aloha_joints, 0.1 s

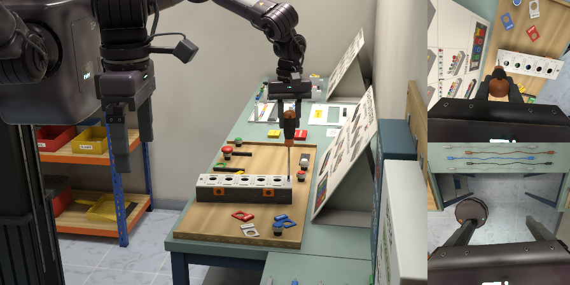R joints 3 138 -7 102 -74 46 104, 380 -484 427, 0 0 -100, 0 -100 0, 110. L joints 111 24 -128 72 -67 27 -127, 594 205 232, 0 0 -100, -100 -10 0, 31. Torso joints 859. Base. Camera 612 -1199 711, -15 92 -35, 99 14 -4
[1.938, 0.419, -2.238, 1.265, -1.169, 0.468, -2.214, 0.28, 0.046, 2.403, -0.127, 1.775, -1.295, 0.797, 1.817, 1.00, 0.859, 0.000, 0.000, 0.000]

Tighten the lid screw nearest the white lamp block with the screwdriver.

[1.958, 0.398, -2.296, 1.274, -1.118, 0.495, -2.681, 0.20, 0.043, 2.404, -0.125, 1.774, -1.294, 0.797, 1.818, 1.00, 0.859, 0.000, 0.000, 0.000]
